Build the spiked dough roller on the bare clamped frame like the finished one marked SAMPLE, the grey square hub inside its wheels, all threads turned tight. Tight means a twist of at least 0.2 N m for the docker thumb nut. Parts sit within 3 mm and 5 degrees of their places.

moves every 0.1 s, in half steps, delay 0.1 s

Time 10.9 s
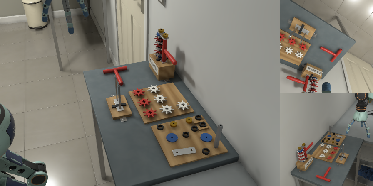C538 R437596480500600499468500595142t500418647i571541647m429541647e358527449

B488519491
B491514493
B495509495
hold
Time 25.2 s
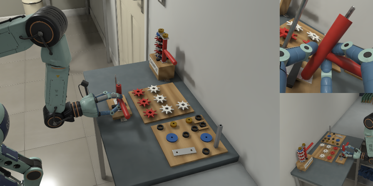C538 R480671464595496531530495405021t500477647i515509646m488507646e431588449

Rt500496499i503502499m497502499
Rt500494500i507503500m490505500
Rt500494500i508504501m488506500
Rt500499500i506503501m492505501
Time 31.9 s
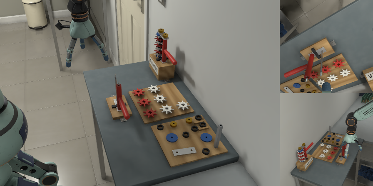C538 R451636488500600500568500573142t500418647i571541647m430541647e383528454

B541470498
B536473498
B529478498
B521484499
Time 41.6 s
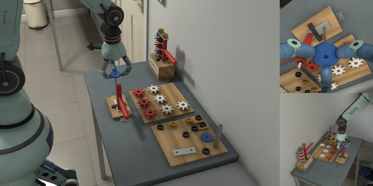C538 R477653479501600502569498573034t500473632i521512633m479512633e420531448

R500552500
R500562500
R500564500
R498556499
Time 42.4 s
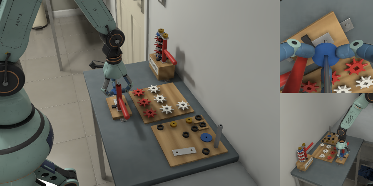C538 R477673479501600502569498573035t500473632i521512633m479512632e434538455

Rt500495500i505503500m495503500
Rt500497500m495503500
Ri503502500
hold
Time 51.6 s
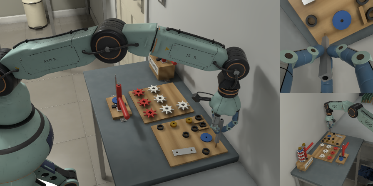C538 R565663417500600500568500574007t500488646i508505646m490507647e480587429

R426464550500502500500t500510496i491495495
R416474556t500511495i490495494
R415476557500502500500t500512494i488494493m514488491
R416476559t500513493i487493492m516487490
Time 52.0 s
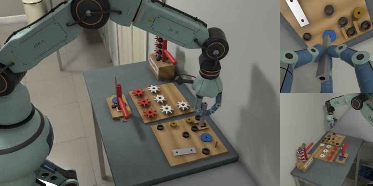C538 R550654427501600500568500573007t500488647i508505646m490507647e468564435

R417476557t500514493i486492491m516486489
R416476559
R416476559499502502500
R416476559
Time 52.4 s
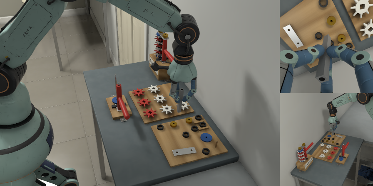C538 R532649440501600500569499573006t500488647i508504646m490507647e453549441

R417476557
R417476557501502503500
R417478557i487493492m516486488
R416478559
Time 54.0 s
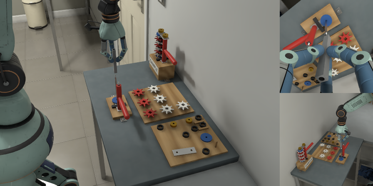C538 R477633479501600499571500570007t500488647i508504646m489506647e410528443

R500502504490498501500t499511494
R501504506483494501500
R500510504
R499516502
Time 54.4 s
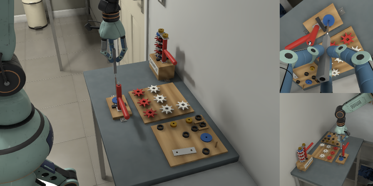C538 R477634479501600492570505572007t500488646i508505646m489506647e412529445

R499518497
R499520497t499512494i494497496
R500528500
R500538500
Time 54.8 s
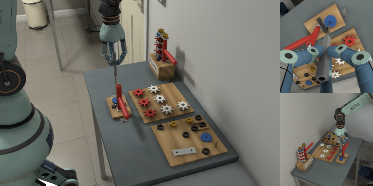C538 R476638479501600491569506572007t500488646i508505646m489506647e414529446

R500552500t499510495i495497498m511488492
R500564500t499512494m512486491
R500564500t499514493i496497498m514484489
R498564496t499515492i494496497m515482488
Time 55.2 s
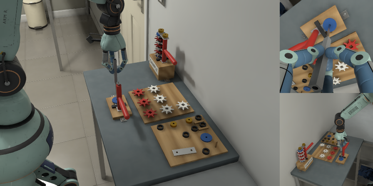C538 R476648479500600490569507572004t500488646i506503644m491507647e419531449

R499564494t499514493m513482489
R500562496t499514493i494497497
R500554496t499514493m512481489
R500542496t499511495i495498498m512489492
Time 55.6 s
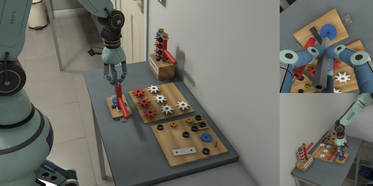C538 R476662479500600490569507572004t500488646i506503645m492508646e427535454

R500524496t500504498i498499499m503495498
Rt500499500i501500500m499500500
Rt500496500i502501500m496500500
Rt500495500i504502500m495501500
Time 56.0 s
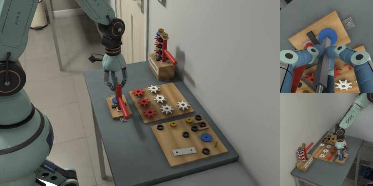C538 R476667479501600491569506572006t500487647i507503645m492510647e431537456

Rt500493500i508505501m491501500
Rt500496500i509506501m492500500
R500500500i506504501m495500500
Rm499500500
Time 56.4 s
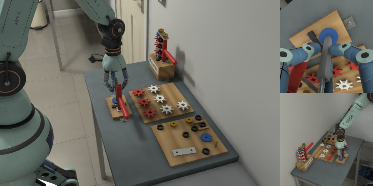C538 R476667479501600491569506572021t500481647i514508646m484510647e431537456

hold
hold
R500474500t500488500i510506500m490505500
R500448500t500483500i515509500m485508500
R502424501m487507500
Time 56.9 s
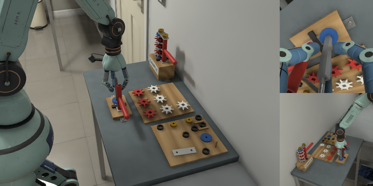C538 R476665479501600491569506572029t500477647i519511646m481511647e429536455

R510420499i507504500
R545458495500496500500
R581504492502490501500
R596532489503488502500
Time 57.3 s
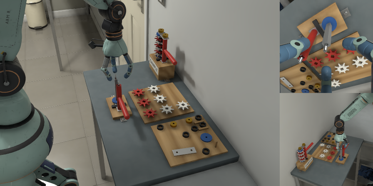C538 R480651478501600491568506573057t500464647i531518647m469518647e423533451

R599536489502488501500
R597536488503488499500
R597538488504488498500
R597538488504488498500
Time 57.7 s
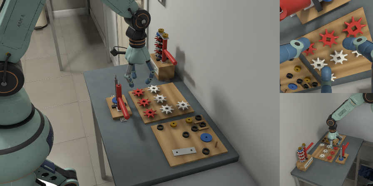C538 R501658476500600493561505579057t500464647i531518647m468518647e439541455

R599538489504486500500
R596538489504486500500
R596538489504488498500
R595536488504488498500
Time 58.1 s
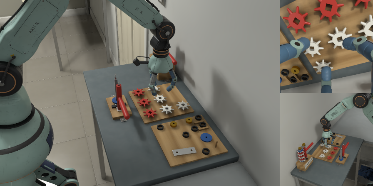C538 R522666473499600497553503584057t500464647i531518647m468518647e455553456

R592536489504488498500
R574530492503492499500
R553522495501494498500
R530512497
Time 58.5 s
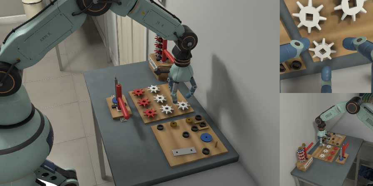C538 R541673471499600499547501588057t500464647i531518647m468518647e468568456

R510504499501500498500
hold
hold
R501518498
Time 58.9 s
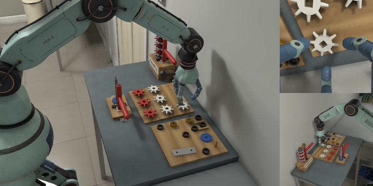C538 R545675471499600500546501589057t500464647i531518647m468518647e470571455

R504534498
R503538499
R500532500
R500520500
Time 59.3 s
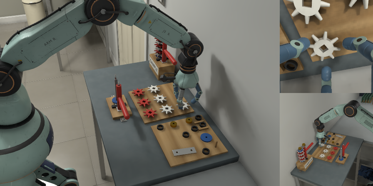C538 R545680470499600500546501589057t500464647i531518647m468518647e472574456

hold
hold
Rt500505500i496498500m504497500
hold
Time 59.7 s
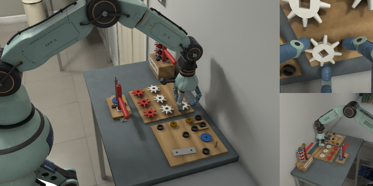C538 R545683470500600500546500589057t500464647i531518647m468518647e473575456

Rt500505500i496498500m505497500
Rt500505500i496498500m505498500
Rt500505500i496498500m505498500
Rt500499500i496497500m500500499
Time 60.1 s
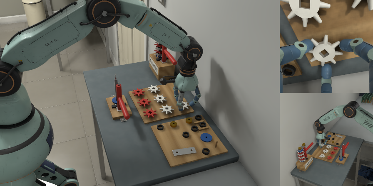C538 R545683470500600500546500589045t500470647i526516647m474516647e473575456

Rt500499500i496497500m499499500
Ri496497500
Ri496497500
Ri496497500
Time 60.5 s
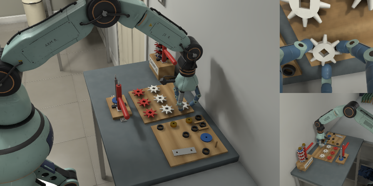C538 R545683470500600500546500589043t500468647i522513647m473516647e473575456

Ri495497500
Ri495497500
Rt500504499i497498499m503498499
Rt500506498i497497497m506497498
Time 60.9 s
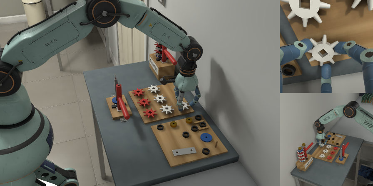C538 R545683470500600500546501589041t500468647i518511648m473515647e473575456

Ri496497497
hold
hold
R496478500
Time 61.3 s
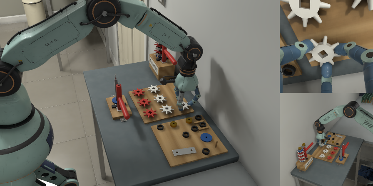C538 R545683470500600500546500589036t500470647i517512646m478513645e473575456

R490454501501502498500
R466436505501508498500
R443432509500514500500
R421438510499518502500
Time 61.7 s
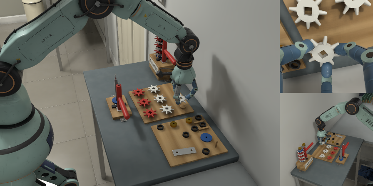C538 R540673471501600500549500587035t500470646i517513646m478513645e468568455

R407450510499518502500i498495499
R400454513499518502500
R400456513501518503500
R398458512501518503500
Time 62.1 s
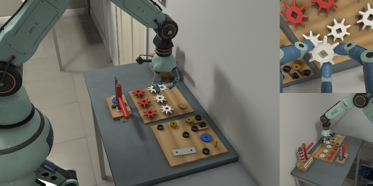C538 R520662474501600499560500580035t500470646i517512646m478513645e453551455

R398458512499518502500
R400456513499518502500
R400456513501518503500
R400460513501518503500
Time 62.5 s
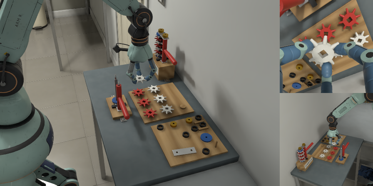C538 R498653477501600499571500571035t500470646i517512646m478513645e436539453

R405466512501516503500
R420482511501512503500
R441498508499508502500
R469504504
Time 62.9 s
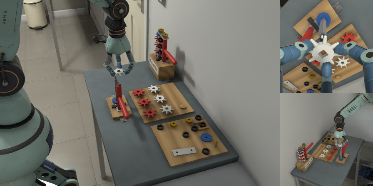C538 R480647479501600499578500563035t500470646i517512646m478513645e420531448

hold
hold
Ri497494498m499499500
R500500500502500501500
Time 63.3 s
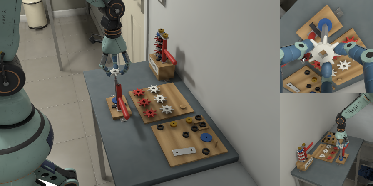C538 R477648479500600499578500562035t500470646i517512646m478513645e418531448

R502502501502498501500
R502504501500496500500
R502514501500496500500
R500524500
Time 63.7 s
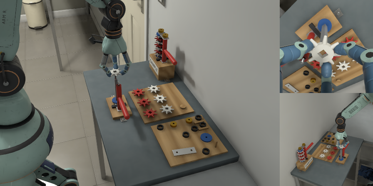C538 R478648480500600499577500564035t500470647i517512646m478513645e418531448

R500528500
R498528499
R500526500
R500524500
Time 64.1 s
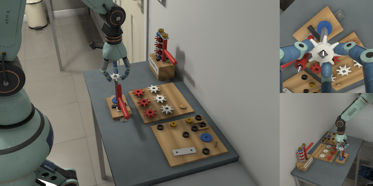C538 R477654479500600500577501564035t500470647i517512646m478513645e422532450

R500528500
R500538500
R498552499
R498562499
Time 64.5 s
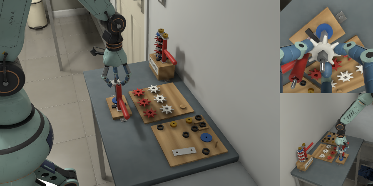C538 R478662480500600500577500564035t500470647i517512646m478513645e426534452

R500558500
R500544500t500503499i498496498m500500501
R498524499t500501500i499499500m500500501
Rt500499500i501501500m499501500
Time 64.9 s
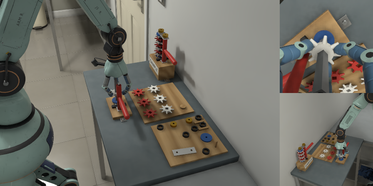C538 R477673479500600499577501564036t500469647i517512646m478513646e434538456

Rt500497500i503501500m497502499
Rt500496500i504502500m496502500
hold
Rt500499500i503501500
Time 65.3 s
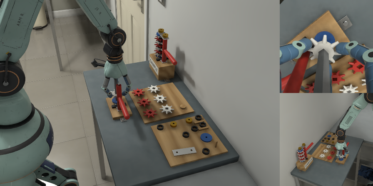C538 R477673479500600500577500564043t500466647i520514646m475515646e435539456

Rt500502500i507503500m498501500
Ri507502500
Rm498501501
hold
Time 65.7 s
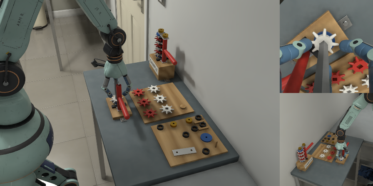C538 R477673479500600500577500564048t500467647i527516646m473516646e435539456

hold
R500476500
R500448500t500505500i496497500m505497500
R500424500
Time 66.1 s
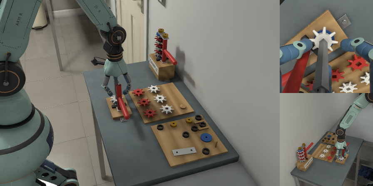C538 R477670479500600500577500564049t500468647i528517646m472516647e433538456

R501410498t500505500i496497500m505497500
R506404494t500501500i499500500m501499500
R516408486t500504499i496498499m505497498
R538442465499502502500t500502500i498499500m501499500
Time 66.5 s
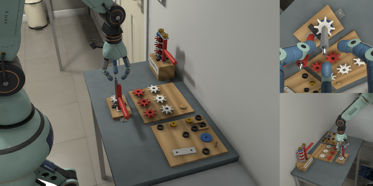C538 R478650478500600500577500564038t500473647i524514646m477513647e421532449

R561480444t500503499i496498499m504497499
R575508433499502502500t500499500i501500500m499500500
R576520432500504500500t500500501i500500501m499501500
R574526431t500500501
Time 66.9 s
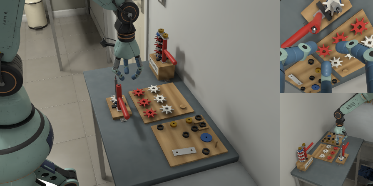C538 R491646467499600500578501563033t500475646i522513646m479512646e423532447

R574528431498502499500
R574530431498502499500
R573532432499502497500
R567546438499504497500
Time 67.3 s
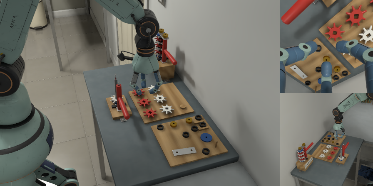C538 R507652451499600501579501561034t500475647i522513647m478513646e436537445

R557560446
R544576459498502499500
R528586475
R513578487
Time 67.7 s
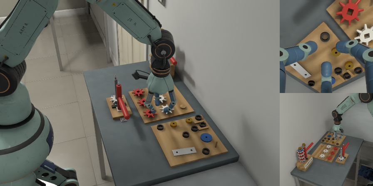C538 R518665441499600501580501560034t500475647i522513647m478513646e450546442

R503560495
R500534500
hold
hold
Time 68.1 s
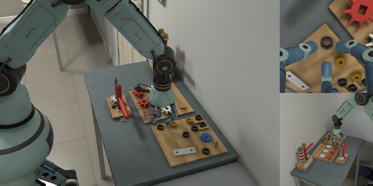C538 R519676440499600500580500560034t500475647i522513647m478513646e457553441

hold
R500518500500510500500
R499536502500518500500
R499542502500514500500
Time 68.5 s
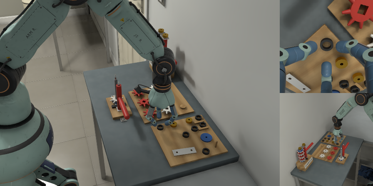C538 R519678440499600500583500556034t500475647i522513647m478513646e458553441

R500534500
R500520500
hold
R500504500t500499500
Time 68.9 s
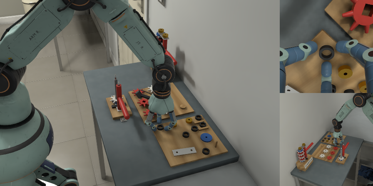C538 R519684440499600500585501553034t500476647i522513647m478513646e461557441

Rt500505500i495497499m503498500
Rt500504500
Rt500505500i499499499
Rt500505500m503498500
Rm503498500
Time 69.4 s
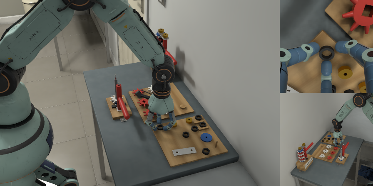C538 R518684440499600500585501553029t500480646i521512647m481511646e461557441

Rt500505500m503498501
Rt500505500m504498500
Rt500505500m504498500
Rt500505500i499500500m505498500
